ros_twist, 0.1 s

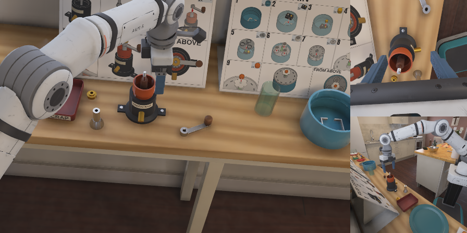R 480 -569 164, 0 -2 -100, -97 22 -1, 78. Camera -305 -253 1055, 57 -28 -78, -31 -94 11

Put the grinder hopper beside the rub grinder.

twist: {linear: {x: 0.069, y: 0.058, z: 0.021}, angular: {x: 0.10, y: -0.02, z: -0.28}}
gripper: {position: 0.078}
